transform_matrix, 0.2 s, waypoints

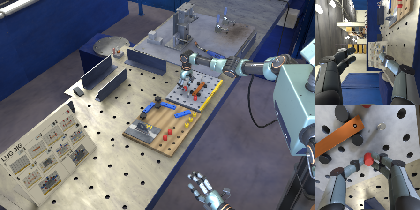R 485 -665 36, 2 0 -100, 83 56 1, 14, tips 0 -15 145, 12 16 146, -12 15 146. L 501 200 256, 65 -76 2, 5 2 -100, 55, tips 0 37 145, 12 -35 146, -12 -35 146. Base. Camera 589 884 1283, 4 -74 -67, -100 -3 -3
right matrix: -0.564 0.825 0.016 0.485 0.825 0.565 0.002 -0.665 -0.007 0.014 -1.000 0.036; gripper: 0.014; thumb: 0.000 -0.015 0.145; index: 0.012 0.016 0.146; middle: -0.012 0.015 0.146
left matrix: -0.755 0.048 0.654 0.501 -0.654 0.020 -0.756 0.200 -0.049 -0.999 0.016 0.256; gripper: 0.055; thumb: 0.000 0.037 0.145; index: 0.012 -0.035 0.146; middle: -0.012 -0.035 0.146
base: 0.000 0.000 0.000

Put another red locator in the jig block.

right matrix: -0.564 0.825 0.015 0.485 0.825 0.564 0.002 -0.664 -0.007 0.014 -1.000 0.034; gripper: 0.000; thumb: 0.000 -0.016 0.145; index: 0.012 0.017 0.146; middle: -0.012 0.016 0.146
left matrix: -0.755 0.047 0.654 0.500 -0.654 0.020 -0.756 0.200 -0.049 -0.999 0.016 0.256; gripper: 0.056; index: 0.012 -0.036 0.146; middle: -0.012 -0.036 0.146
